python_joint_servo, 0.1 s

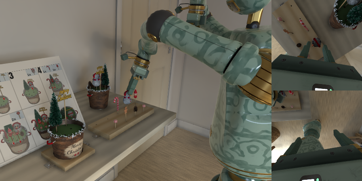R joints 131 56 -70 132 -98 140 -137, 279 -222 1171, 0 0 -100, -17 -99 0, 110. L joints 121 -16 -119 71 129 -87 130, 517 -89 954, 29 18 -94, 41 -91 -4, 42. Torso joints 278. Camera 240 799 1289, 25 -91 -34, -96 -29 5
right.servo_j([2.282, 0.983, -1.216, 2.307, -1.716, 2.448, -2.392])
right.gripper.move(0.110)
left.servo_j([2.118, -0.287, -2.083, 1.235, 2.251, -1.512, 2.275])
left.gripper.move(0.042)
torso.move(0.278)

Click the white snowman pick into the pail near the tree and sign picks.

right.servo_j([2.282, 0.981, -1.216, 2.306, -1.716, 2.447, -2.391])
left.servo_j([2.113, -0.272, -2.083, 1.261, 2.212, -1.484, 2.262])
